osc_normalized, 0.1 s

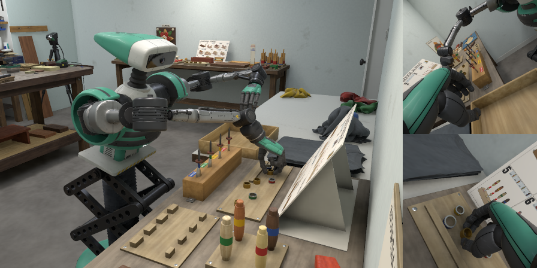R 616 46 24, 0 0 -100, 87 50 0, 17, tips 15 30 124, 24 62 126, 7 61 125, -10 41 65, -21 39 58. L 427 291 150, 3 -34 -94, -8 94 -34, 34, tips 15 -22 125, 21 -71 125, 4 -71 126, -12 -72 122, -27 -74 109. Base. Camera 901 -1038 524, -43 84 -32, 89 45 0

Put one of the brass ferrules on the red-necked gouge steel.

[-0.013, 0.003, 0.061, 0.000, 0.000, 0.000, 0.97, 0.000, 0.000, 0.000, 0.000, 0.000, 0.000, 0.000, 0.000, 0.000, 0.000, 0.000, -0.008, -0.001, 0.000, -0.008, 0.000, 0.000, 0.000, 0.000, 0.000, 0.000, 0.29, 0.000, 0.000, 0.000, 0.000, 0.000, 0.000, 0.000, 0.000, 0.000, 0.000, 0.000, 0.000, 0.000, 0.000, 0.000, 0.000, 0.000, 0.000]
